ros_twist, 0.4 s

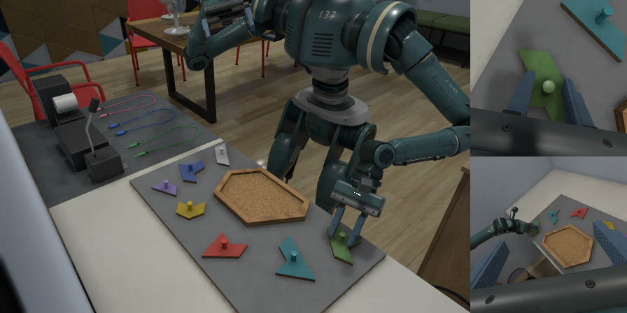R 355 -79 409, 44 80 -41, 81 -55 -20, 110. L 415 393 39, 59 12 -80, 19 -98 0, 36. Base. Camera 953 653 653, -52 -63 -57, -76 65 -2

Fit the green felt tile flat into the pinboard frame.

right_twist: {linear: {x: 0.000, y: 0.000, z: 0.000}, angular: {x: 0.00, y: 0.00, z: 0.00}}
right_gripper: {position: 0.110}
left_twist: {linear: {x: 0.001, y: 0.000, z: -0.001}, angular: {x: 0.00, y: 0.00, z: 0.02}}
left_gripper: {position: 0.000}
cmd_vel: {linear: {x: 0.000, y: 0.000}, angular: {z: 0.000}}
